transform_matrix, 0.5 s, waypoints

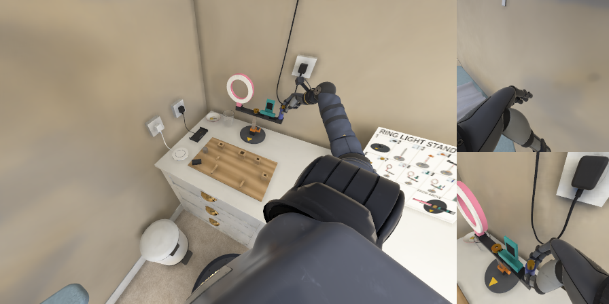R 424 -719 244, 39 30 -87, 60 -80 -1, 17, tips 15 30 124, 23 62 125, 6 62 125, -10 43 56, -22 41 51. L 427 501 429, 76 -21 -61, -26 -96 0, 96, tips 15 12 123, 21 -106 124, 4 -106 125, -13 -107 122, -28 -104 102. Base. Head -42 49. Camera 107 -52 703, 48 -43 -76, -67 -74 0
right matrix: 0.699 0.600 0.388 0.424 0.518 -0.800 0.303 -0.719 0.492 -0.011 -0.870 0.244; gripper: 0.017; thumb: 0.015 0.030 0.124; index: 0.023 0.062 0.125; middle: 0.006 0.062 0.125; ring: -0.010 0.043 0.056; little: -0.022 0.041 0.051
left matrix: 0.593 -0.263 0.761 0.427 -0.162 -0.965 -0.207 0.501 0.789 -0.001 -0.615 0.429; gripper: 0.096; thumb: 0.015 0.012 0.123; index: 0.021 -0.106 0.124; middle: 0.004 -0.106 0.125; ring: -0.013 -0.107 0.122; little: -0.028 -0.104 0.102
base: 0.000 0.000 0.000
head: -0.732 0.863

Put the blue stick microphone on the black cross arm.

right matrix: 0.700 0.600 0.388 0.424 0.518 -0.800 0.303 -0.718 0.492 -0.012 -0.870 0.244; gripper: 0.020; thumb: 0.014 0.028 0.124; index: 0.023 0.064 0.125; middle: 0.006 0.064 0.125
left matrix: 0.594 -0.263 0.760 0.428 -0.166 -0.965 -0.204 0.501 0.787 -0.005 -0.617 0.429
